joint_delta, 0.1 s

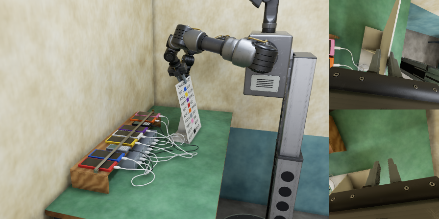R joints 85 52 -94 86 -70 -11 125, 599 -423 232, 26 -1 -97, -3 -100 0, 20. L joints 102 -13 -110 62 -49 40 91, 508 -170 338, -26 -41 -87, -96 3 27, 17. Torso joints 920. Base. Camera 83 1434 732, 31 -89 -33, -95 -32 0

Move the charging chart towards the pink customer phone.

R500501500501500500500500 L500500500500500500500518 B500500500
